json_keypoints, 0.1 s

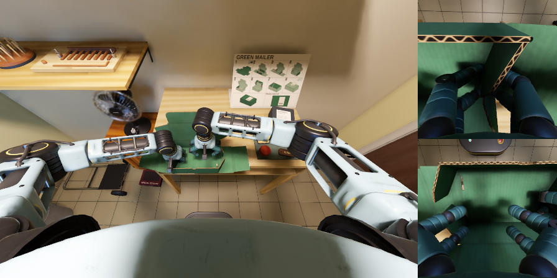R 412 17 947, 1 0 -100, -1 100 0, 57, tips 19 -36 119, 19 36 120, -19 37 121, -19 -37 121. L 410 160 881, 17 0 -99, -1 100 0, 0, tips 20 4 130, 19 -11 130, -19 -7 128, -19 8 129. Base. Head 0 58. Camera 119 1 1523, 53 0 -85, 0 -100 0
{"right": {"points": [411.2, 17.2, 1067.2, 412.5, -21.0, 947.2, 411.3, 55.7, 947.2], "thumb": [18.5, -36.5, 119.4], "index": [18.6, 36.4, 120.1], "middle": [-18.6, 37.3, 120.9], "ring": [-18.6, -37.2, 120.9]}, "left": {"points": [389.5, 160.5, 998.9, 409.6, 170.5, 880.6, 409.8, 150.5, 880.6], "thumb": [19.6, 3.8, 130.2], "index": [18.6, -11.2, 129.7], "middle": [-18.6, -7.3, 128.4], "ring": [-18.6, 7.6, 128.5]}, "base": [0.0, 0.0, 0.000], "head": [0.001, 1.011]}

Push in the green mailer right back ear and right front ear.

{"right": {"points": [409.7, -27.8, 1067.5, 411.3, -63.5, 947.5, 408.3, 7.9, 947.5], "thumb": [18.5, -32.3, 118.3], "index": [18.6, 30.9, 119.1], "middle": [-18.6, 31.8, 120.0], "ring": [-18.6, -31.6, 120.0]}, "left": {"points": [389.1, 160.6, 988.6, 409.2, 170.4, 870.2, 409.5, 150.4, 870.3], "thumb": [21.7, -1.8, 128.8], "index": [18.6, 1.2, 124.0], "middle": [-18.6, 2.0, 124.4], "ring": [-18.6, -2.1, 124.4]}, "base": [0.0, -0.1, 0.000]}
